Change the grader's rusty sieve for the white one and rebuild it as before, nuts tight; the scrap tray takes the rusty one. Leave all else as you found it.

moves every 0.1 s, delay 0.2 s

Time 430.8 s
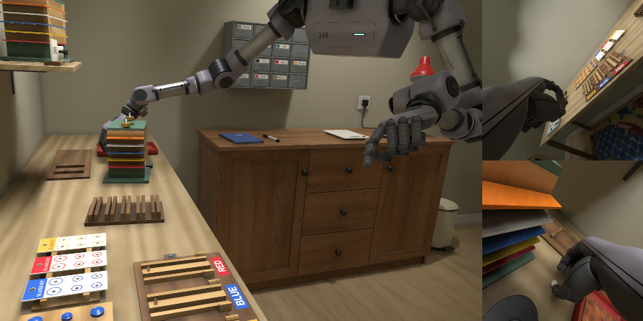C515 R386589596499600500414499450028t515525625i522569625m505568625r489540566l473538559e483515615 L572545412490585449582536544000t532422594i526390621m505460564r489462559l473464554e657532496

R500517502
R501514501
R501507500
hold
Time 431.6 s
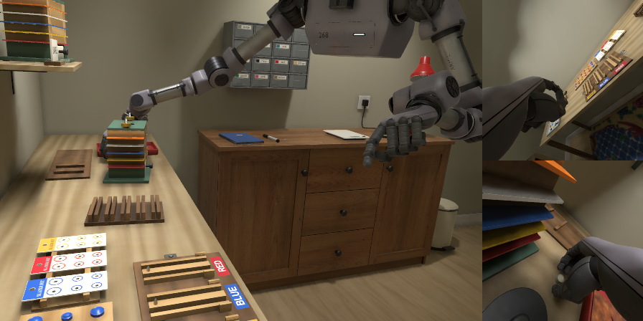C515 R387596596500600500413501450028t515526625i522568625m505568625r489540566l473538559e480513608 L572545412490585449582536544000t532422594i526390621m505460564r489462559l473464554e657532496

Rt500505500i500495500m500495500
Rt500505500i500495500m500495500
Rt500505500i500495500m500495500
Rt500505500i500495500m500495500
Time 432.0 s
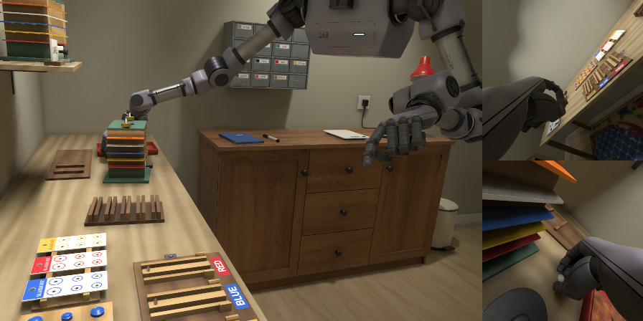C515 R387596596500600500413501450015t515532625i522562625m505561625r489540566l473538559e480513608 L572545412490585449582536544000t532422594i526390621m505460564r489462559l473464554e657532496

Ri500495500m500497500
Rt500500499i499495500m500500499
Rt500506498i500498499m500497498
Rt501513496i500497498m500494498r500500498l500500499
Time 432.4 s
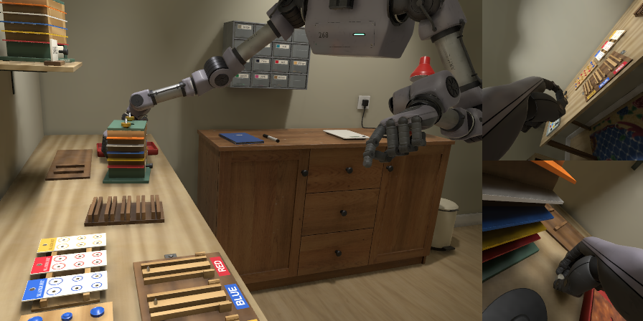C515 R387596596500600500413501450010t515533625i521557626m505559625r489540566l473538559e480513608 L572545412490585449582536544000t532422594i526390621m505460564r489462559l473464554e657532496

Rt501515496i500496498m500494498r500500497l500500497
Rt501513496
Ri500494498m500493497r500500497
Rr500500497l500500498
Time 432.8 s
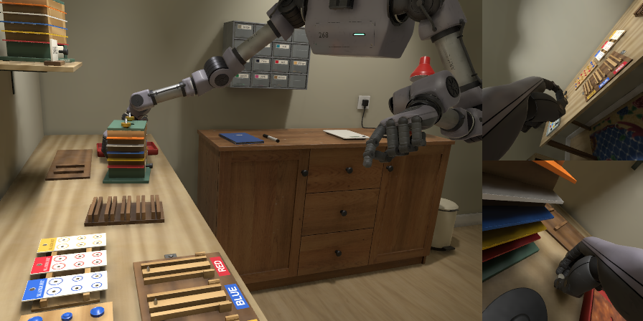C515 R387596596500600500413501450007t515536624i521558625m505559626r489540563l473538557e480513608 L572545412490585449582536544000t532422594i526390621m505460564r489462559l473464554e657532496

Rl500500498
Rr500501497l500500498
R499498500t501512496l500501498
R499484499t501513496m500492497r500501497l500501498
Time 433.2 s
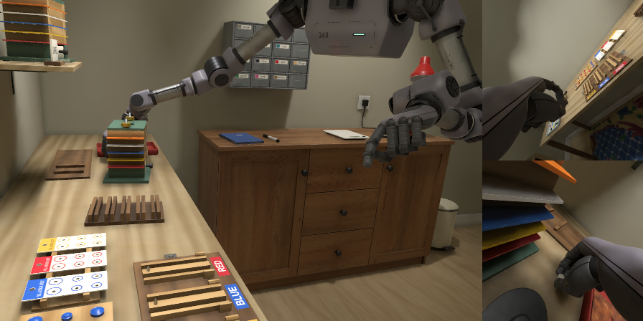C515 R387596596500600500413501450007t515536624i521558625m505559626r488541559l473538554e480513608 L572545412490585449582536544000t532422594i526390621m505460564r489462559l473464554e657532496

R500468498i499493498l500501498
R504458494t501514495m500492496r500501498l500501498
R507454488t501516494i499492497m500491495
R508452485m500491496r500501499l500501499
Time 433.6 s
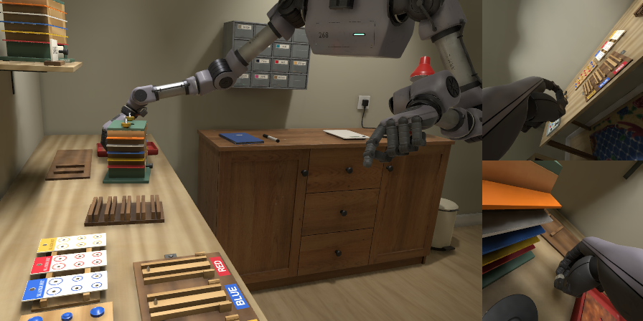C515 R387582594500600501413501450007t515536624i521558625m505558626r488542556l472540552e485515619 L572545412490586449582536544000t532422594i526390621m505460564r489462559l473464554e657532496

R508451484
R507451484
R507451483
R509454481
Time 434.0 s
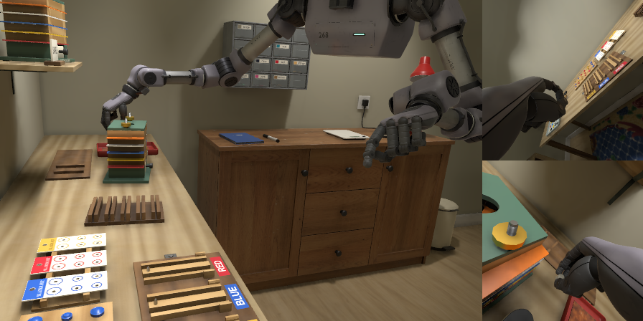C515 R391561587500600501413500450007t515537624i521557625m505558626r488543556l472540551e487512630 L572545412490585449582536544000t532422594i526390621m505460564r489462559l473464554e657532496

R512456477
R515462471
R517469465
R520479460
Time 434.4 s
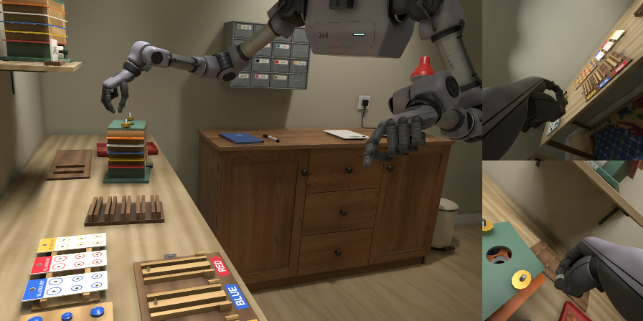C515 R396543576500600501413500450007t515537624i521557625m505558626r488543556l472540551e485509632 L572545412490585449582536544000t532422594i526390621m505460564r489462559l473464554e657532496

R523487457
R524496456
R523502455
R523504456
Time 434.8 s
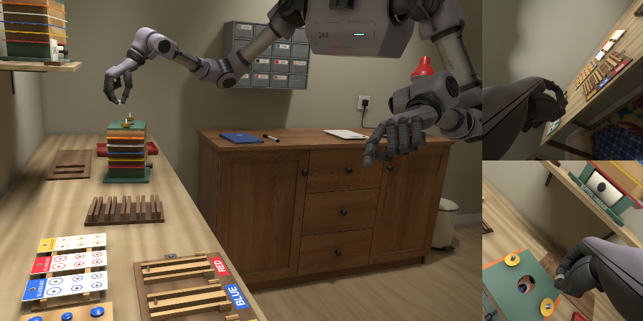C515 R405538560500600500413500450007t515537624i521557625m505558626r488543556l472540551e487518617 L572545412490585449582536544000t532422594i526390621m505460564r489462559l473464554e657532496

R521505459
R515511472
R508517485
R503513495
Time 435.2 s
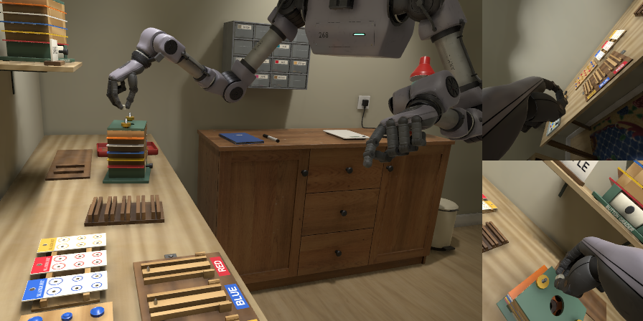C515 R413541543500600500413500450007t515537624i521557625m505558626r488543556l472540551e493526598 L572545411490585449582536544000t532422594i526390621m505460564r489462559l473464554e657532496

Rt502515495
hold
hold
R502501502
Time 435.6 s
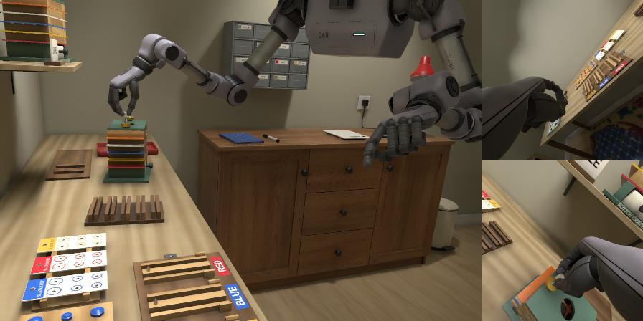C515 R413544541500600500413501450007t515536624i521557625m505558626r488543556l472540551e495528596 L572545412490585449582536544000t532422594i526390621m505460564r489462559l473464554e657532496

R503503503
R502504502
hold
R500504500
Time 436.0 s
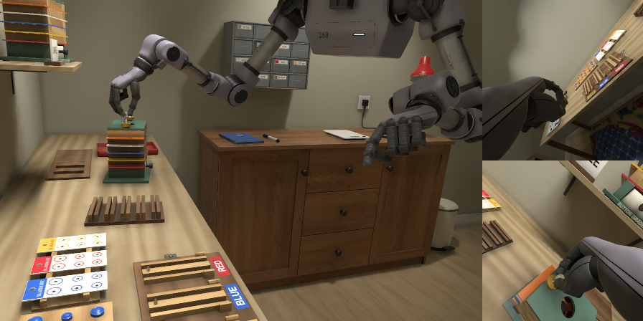C515 R414545542500600500413500450007t515536624i521557625m505558626r488543556l472540551e496528598 L572545412490585449582536544000t532422594i526390621m505460564r489462559l473464554e657532496

R500505500
hold
R500501500
hold
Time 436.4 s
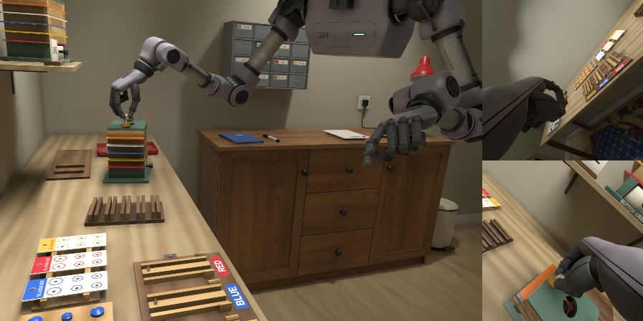C515 R414546542500600500413501450007t515536624i521557625m505558626r488543556l472540551e496528598 L572545412490585449582536544000t532422594i526390621m505460564r489462559l473464554e657532496

hold
R500502500t502516494
R500503500t501512496i500494498m500493497
R500503500t500504499i500498499m500498499
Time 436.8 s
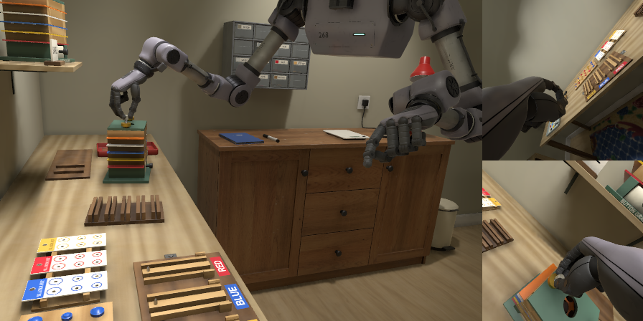C515 R414547542500600500413501450007t515536624i521558625m505558626r488543556l472540551e496529598 L572545412490585449582536544000t532422594i526390621m505460564r489462559l473464554e657532496

Rt500499500i500501500m500501500
hold
Rt500499500i500501500m500501500
Ri500501500m500501500
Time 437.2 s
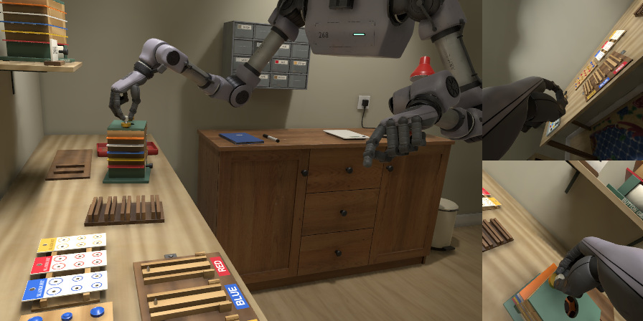C515 R414547542500600500413500450010t515534625i521559625m505559626r488543556l472540551e497529598 L572545412490585449582536544000t532422594i526390621m505460564r489462559l473464554e657532496

Rt500497500i500503500m500503500
Ri500504500m500504500
Rm500503500
Ri500501500m500501500r500498504l500498504
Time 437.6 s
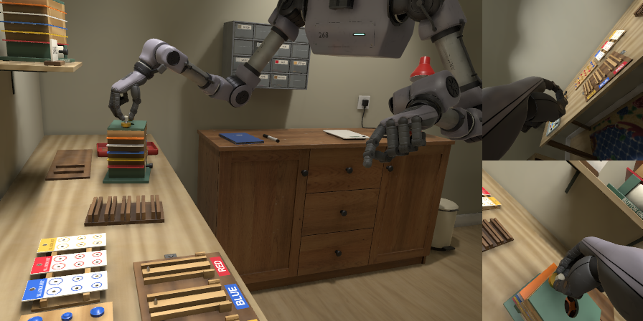C515 R414547542500600500413501450016t515532625i522562625m505563626r488543556l472540551e497529598 L572545412490585449582536544000t532422594i526390621m505460564r489462559l473464554e657532496

R500498500m500499500r500499505l500499504
R500492500r500500506l500499504
R500487500r500499506l500499504
R500491500l500499504
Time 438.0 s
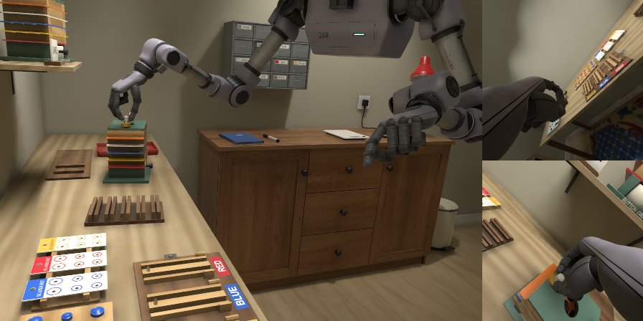C515 R414545542500600500413500450016t515531625i522563625m505563626r488542561l473539555e496528598 L572545412490585449582536544000t532422594i526390621m505460564r489462559l473464554e657532496

Rr500499503
R500500500
Rt500502500i500499500m500497500r500500501l500500501
Rt500506500i500496500m500494500
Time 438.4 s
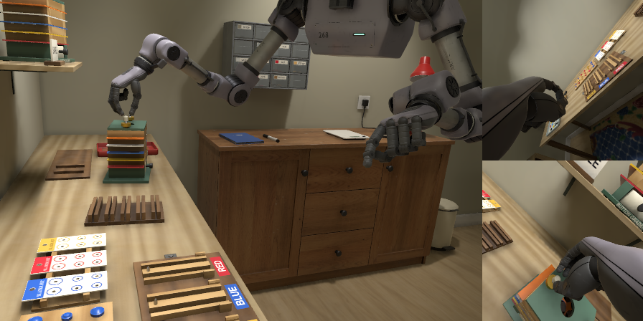C515 R414544542500600500413500450016t515531625i522563625m505563626r489541565l473538559e495528598 L572545412490585449582536544000t532422594i526390621m505460564r489462559l473464554e657532496

Ri500496500
Rt500505500i500495500m500494500
Rt500505500i500495500m500494500
Rt500505500i500495500m500494500
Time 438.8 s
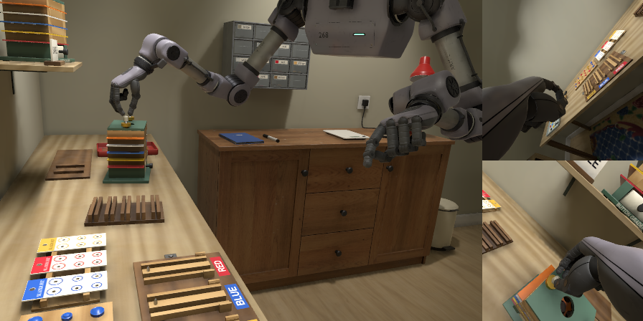C515 R414544542500600500413501450006t515537625i521558625m505556626r489540566l473538559e495528598 L572545412490585449582536544000t532422594i526390621m505460564r489462559l473464554e657532496

R500501500t500505500i500495500m500496499
R500504500t500502499i500498500
R500508500t500506498i500497499m500497498l500500499
R500510500t501512495i500495497m500494497r500500497l500500498
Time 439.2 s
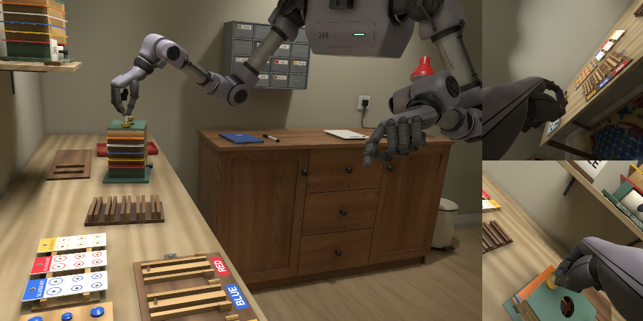C515 R414544542500600500413500450000t515541625i521554626m505551625r489540566l473538559e496528598 L572545412490585449582536544000t532422594i526390621m505460564r489462559l473464554e657532496

R502512500500501500500t502517494i499493497m500493497
R502516501t501511496i500496498m500496499r500500497l500500498
R503517501500500499500t501508498i500497499m500498500r500500497l500500498
R503507500m500499500l500500498
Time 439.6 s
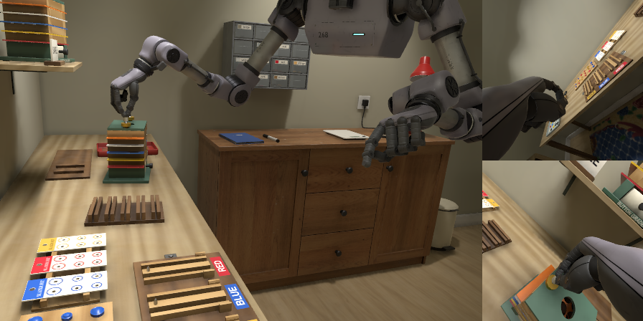C515 R413545542499600500413499451000t515542624i521553625m505548624r489540563l473538557e497528598 L571545412490585449582536544000t532422594i526390621m505460564r489462559l473464554e657532496

R503497500r500501498
R502496500t500503499i500500499m500503500r500500501
R501497500t500494499i501506500m500509500r500500504l500500502
R500498500t500488500i501510500m500514500r500499505l500500504
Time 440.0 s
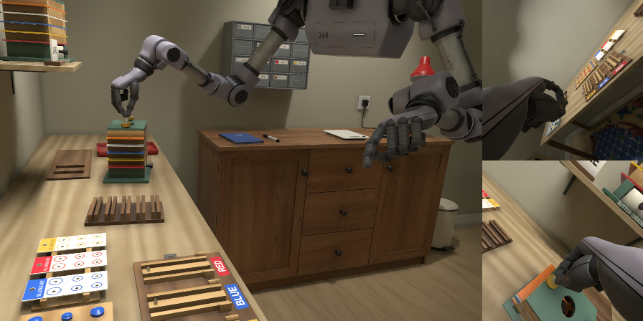C515 R414544542500600500413500451000t515543624i521554625m505550625r489541561l473538555e496528598 L572545412490585449582536544000t532422594i526390621m505460564r489462559l473464554e657532496

Rt500487501i501509501m500512501
Rt500491501r500500502
Rr500500501
hold
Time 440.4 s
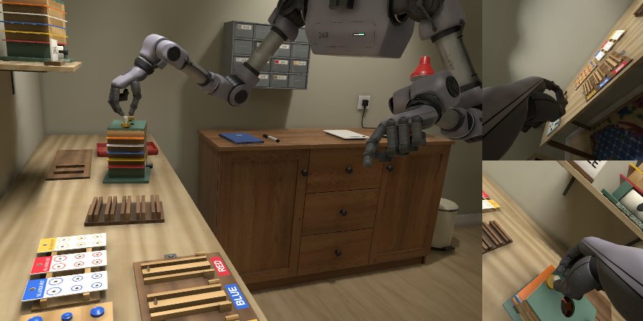C515 R414544542500600500413500451018t515531625i522564625m505563625r489540565l473538559e496528598 L572545412490585449582536544000t532422594i526390621m505460564r489462559l473464554e657532496

R500501500
R499508499
R499513499
R500510499
hold
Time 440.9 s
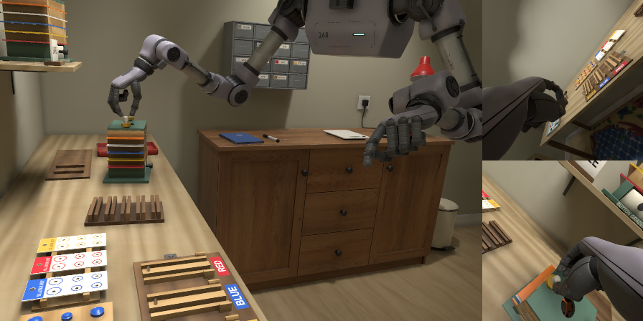C515 R414547542500600500413500451019t515530625i522564625m505564625r489540566l473538559e497529598 L572545412490585449582536544000t532422594i526390621m505460564r489462559l473464554e657532496

hold
Rt500503500i500498500m500498500
Rt500507500i499495500m500495500
Ri499494500m500495500
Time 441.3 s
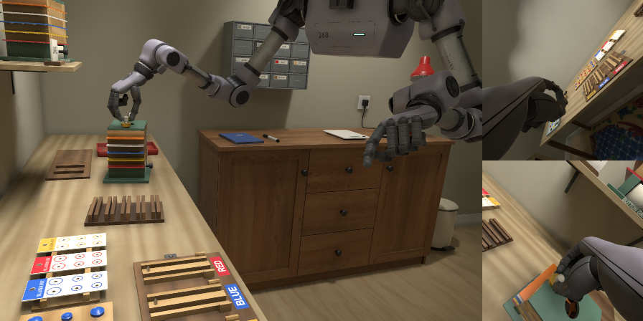C515 R414548542500600500413500451017t515531625i522563626m505563625r489540566l473538559e497529597 L572545412490585449582536544000t532422594i526390621m505460564r489462559l473464554e657532496

Rt500506500i499494500m500495500
Rt500500499i499494500m500495500
Rt500503499i500498499m500499499
Rt501510497i500496498m500497498r500500499l500500499
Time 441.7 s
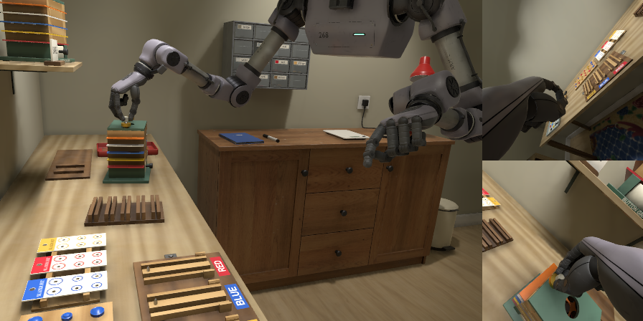C515 R414548542500600500413500451009t515534625i521558626m505558626r489540566l473538559e497529597 L572545412490585449582536544000t532422594i526390621m505460564r489462559l473464554e657532496

Rt501518495i500494497m500495497r500500497l500500497
Rt502521493i499492497m500492496
R499498500t501519493i499491497r500500497
R499496500r500500497l500500498
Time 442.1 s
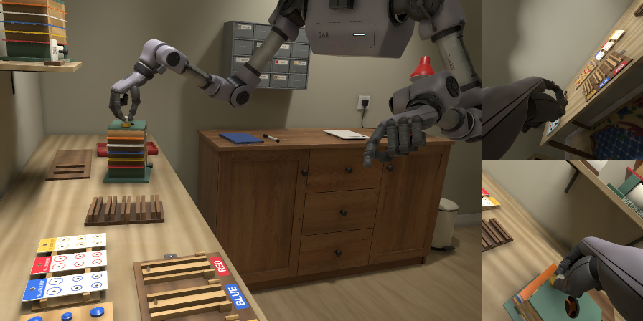C515 R414548542500600500413500451007t515536625i521557625m505558625r489540563l473538557e497529598 L572545412490585449582536544000t532422594i526390621m505460564r489462559l473464554e657532496

R499496500l500500498
Rr500500497l500500498
Rm500491496r500501497l500501498
hold
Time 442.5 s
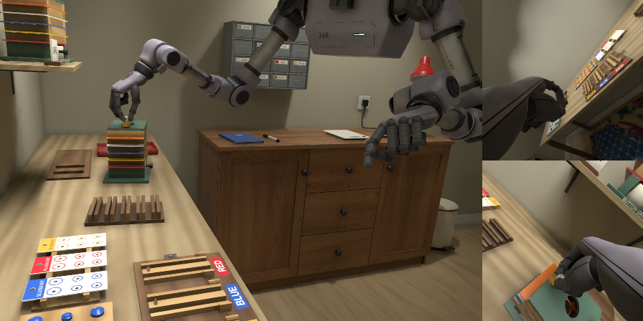C515 R414547542500600500413500451007t515536624i521558626m505558625r489540560l473538555e497529598 L572545412490585449582536544000t532422594i526390621m505460564r489462559l473464554e657532496

Rt501513495i499493497m500493497
R498498500t500504499i500498499m500498499r500499501l500499500
R498500500t500499500i500501500m500501500l500499501
R499500500
Ri500501500m500501500
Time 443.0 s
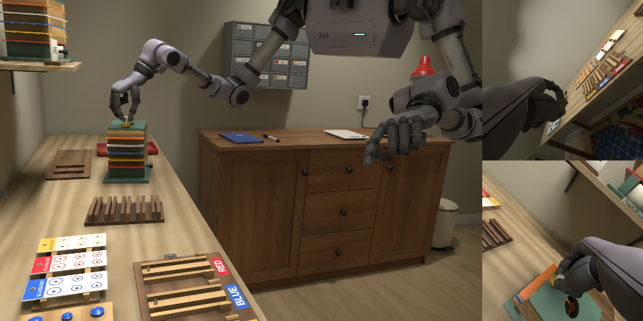C515 R414547542500600500413500451009t515534625i521558625m505558625r489540559l473538554e497529598 L572545412490585449582536544000t532422594i526390621m505460564r489462559l473464554e657532496

Rt500501499i500502500m500502500
Rt500499499i500503500m500504500
Rt500494499i501507500m500507500r500500502l500500502
Rt500490499i501509500m500509500r500500504l500500503
Rt500492500i501507500m500506500r500500505l500500504
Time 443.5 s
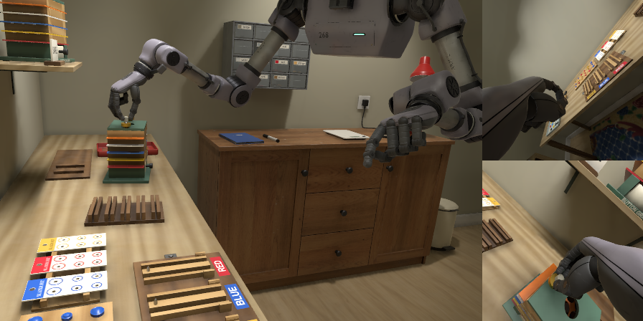C515 R414547542500600500413500451014t515532624i522561625m505562625r489540559l473538554e497529598 L572545412490585449582536544000t532422594i526390621m505460564r489462559l473464554e657532496

Rt500497500m500502500r500500504
Rr500500503l500500502
R500497500
R499483503
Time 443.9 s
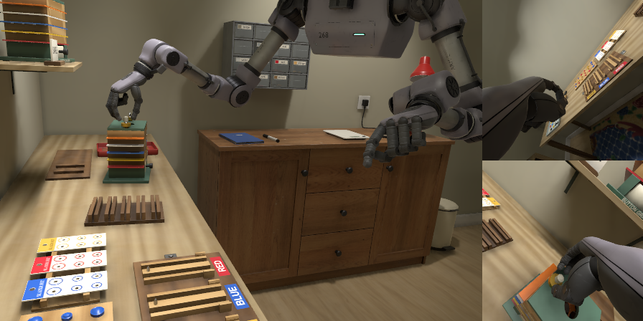C515 R414547542500600500413500451029t515524624i522569625m505569625r489540565l473538558e497529597 L572545412490585449582536544000t532422594i526390621m505460564r489462559l473464554e657532496

R498467507
R496460517
R494460528
R492465535
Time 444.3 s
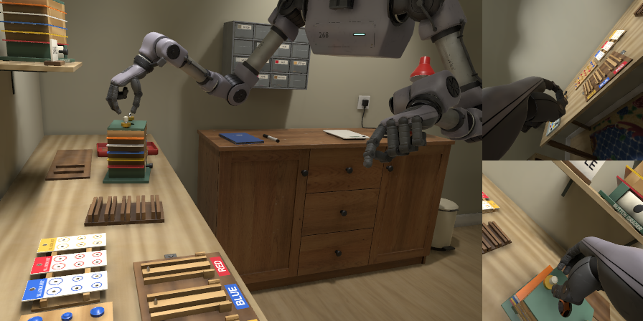C515 R413538544500600500413500451029t515525624i522569625m505568625r489540566l473538559e492525602 L572545412490585449582536544000t532422594i526390621m505460564r489462559l473464554e657532496

R491473539500500500500
R491492542
R491511543
R492526539
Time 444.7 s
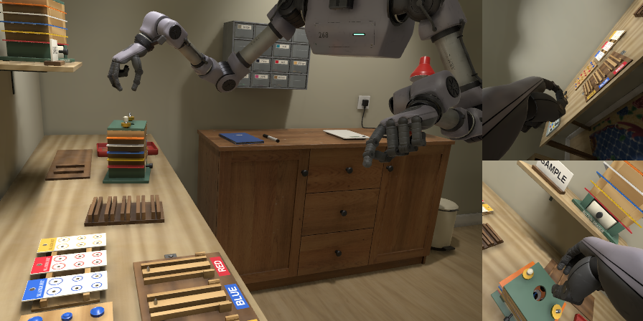C515 R410525560499600500413499451029t515525624i522569625m505568625r489540566l473538559e484511627 L572545412490586449582536544000t532422594i526390621m505460564r489462559l473464554e658532496

R493535533
R494541530
R494543529
R494542528
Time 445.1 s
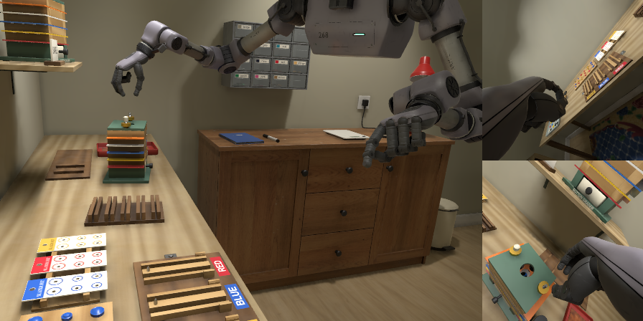C515 R407537576500600500413500451029t515525624i522569625m505568625r489540566l473538559e488499647 L572545412490586449582536544000t532422594i526390621m505460564r489462559l473464554e658532496

R493542528
R494542529
R494542528
R494541528
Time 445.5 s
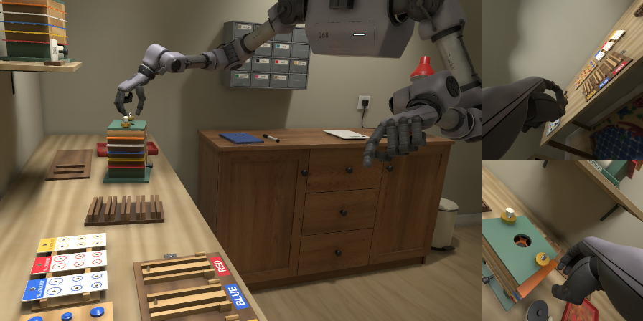C515 R405555589500600500413500451029t515525624i522569625m505568625r489540566l473538559e492500650 L572545412490585449582536544000t532422594i526390621m505460564r489462559l473464554e657532496

R494542528
R494543529
R494542527
R496537520
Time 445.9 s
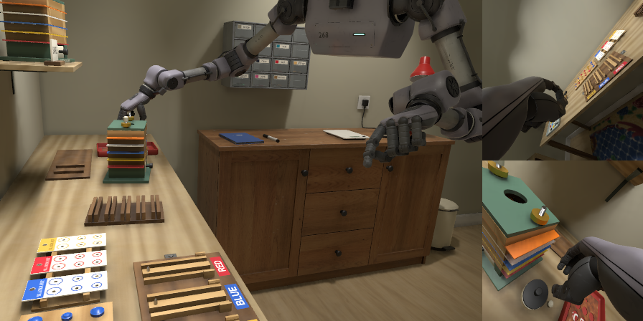C515 R403574601500600500413500451029t515525624i522569625m505568625r489540566l473538559e496507647 L572545412490585449582536544000t532422594i526390621m505460564r489462559l473464554e657532496

R498530513
R499518506
hold
hold
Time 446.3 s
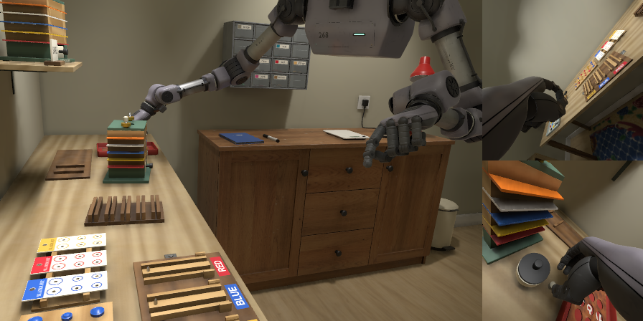C515 R401589609500600500413500451029t515525624i522569625m505568625r489540566l473538559e496513641 L572545412490585449582536544000t532422594i526390621m505460564r489462559l473464554e657532496

hold
R499508501
R498516501
R499517499
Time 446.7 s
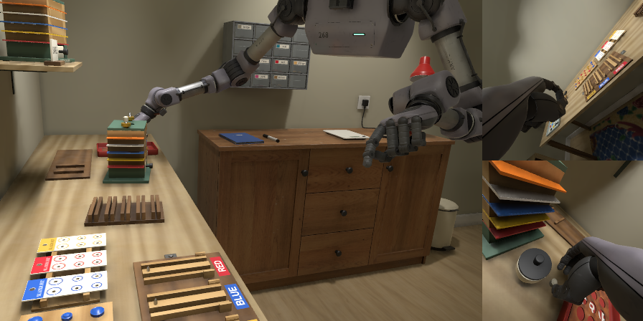C515 R401589609500600500413500451029t515525624i522569625m505568625r489540566l473538559e496514639 L572545412490585449582536544000t532422594i526390621m505460564r489462559l473464554e657532496

R500513499
R500507500
hold
hold
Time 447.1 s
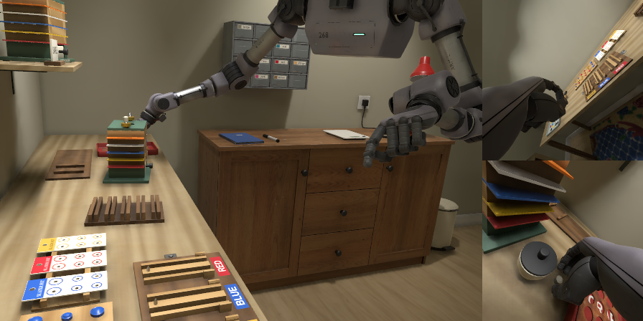C515 R401596609500600500413500451029t515525624i522569625m505568625r489540566l473538559e495517634 L572545412490585449582536544000t532422594i526390621m505460564r489462559l473464554e657532496

Ri500498500m500498500
Rt500504500i499495500m500495500
Ri499495500m500495500
Ri499494500m500495500
Rt500503500i499494500m500495500
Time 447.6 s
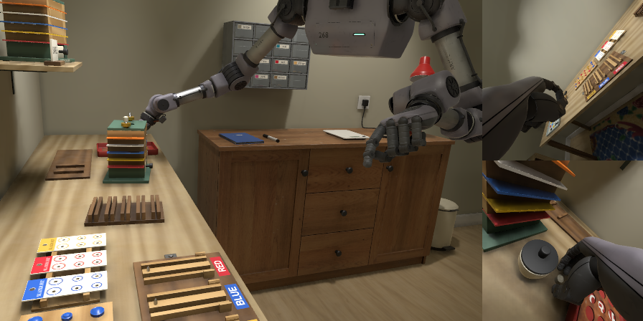C515 R401596609500600500413500451024t515527624i522566626m505565625r489540566l473538559e495517634 L572545412490585449582536544000t532422594i526390621m505460564r489462559l473464554e657532496

Rt500503501i499494500m500495500
Ri499494500m500495500
Rt499504500i499494500m500495500
Rt499506500i499494500m500495500
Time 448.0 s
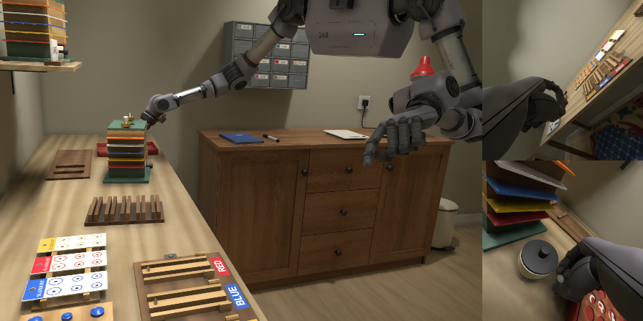C515 R401596609500600500413500451013t516531625i521559626m505559625r489540566l473538559e495517634 L572545412490585449582536544000t532422594i526390621m505460564r489462559l473464554e657532496

Rt500502500i500498500m500494500
Rt501506498i500496498m500498498
Rt502513496i500494497m500496497r500501498l500500498
Rt502519494i499492497m500494496r500500497
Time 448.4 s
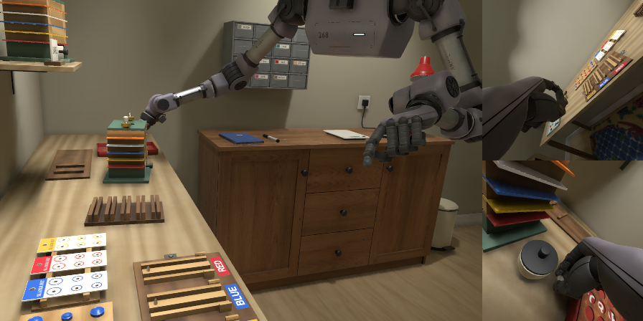C515 R401596609500600500413500451009t515531626i521555626m505555626r489540566l473538559e495517635 L572545412490585449582536544000t532422594i526390621m505460564r489462559l473464554e657532496

Rt502518494i499491497l500500497
Rr500500497
Rm500493496r500500497l500500498
Rt501515495m500492496l500500498
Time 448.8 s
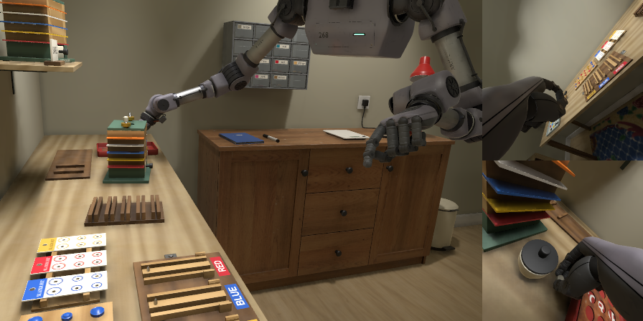C515 R401596609500600500413500451007t515534624i521555626m505555625r489540563l473538556e495517635 L572545412490585449582536544000t532422594i526390621m505460564r489462559l473464554e657532496

Ri499490496r500500497l500500498
hold
R500497500r500501497l500501498
R500482498
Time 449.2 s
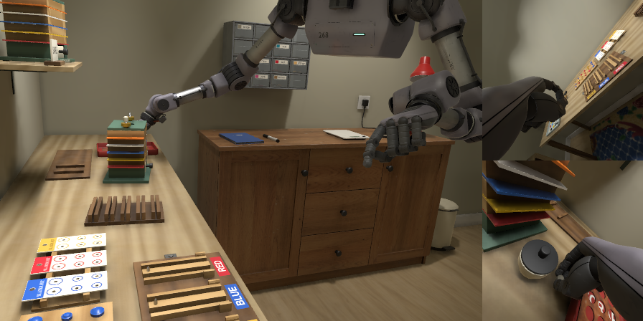C515 R401596609500600500413500451007t515534624i521555626m505556625r489540559l473538554e495517635 L572545412490585449582536544000t532422594i526390621m505460564r489462559l473464554e657532496

R500465496
R501454491i499491497r500501499l500501498
R504451484
R505453478500499499500
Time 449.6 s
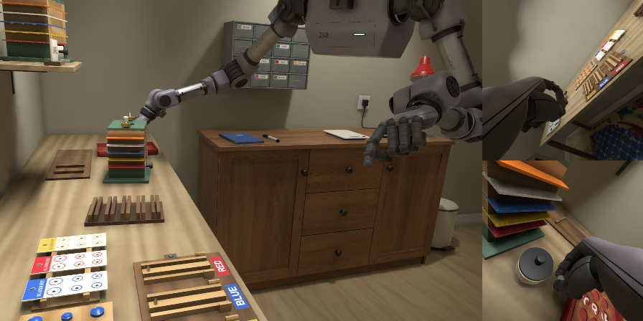C515 R401586608499600500413500451007t515534624i521554626m505555625r488541557l473539552e496511643 L572545412490585449582536544000t532422594i526390621m505460564r489462559l473464554e657532496

R505453476i499491496r500501499l500501500
R505455473
R506459470
R508461465
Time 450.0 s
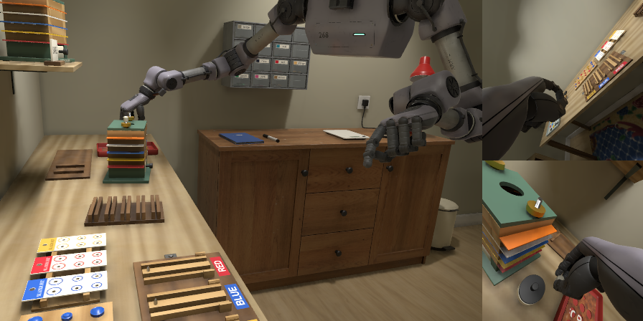C515 R403565598500600501413500450007t515534624i521554626m505555625r488542556l472540551e493500651 L572545412490585449582536544000t532422594i526390621m505460564r489462559l473464554e657532496

R509463463
R509466462
R508470463
R506485472
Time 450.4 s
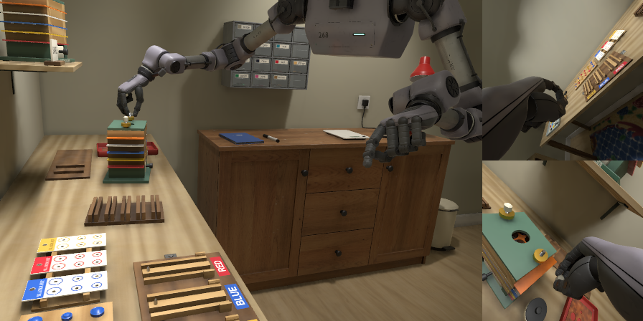C515 R406548583500600501413500450007t515534624i521555626m505556625r488543556l472540551e490501647 L572545412490585449582536544000t532422594i526390621m505460564r489462559l473464554e657532496

R504501483
R502506493
hold
hold
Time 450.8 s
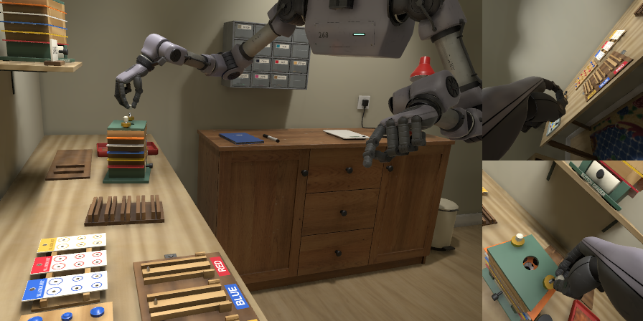C515 R408543573500600500413500450007t515534624i521555626m505556625r488543556l472540551e490509638 L572545412490585449582536544000t532422594i526390621m505460564r489462559l473464554e657532496

hold
R500502499
R500504499
R500504499
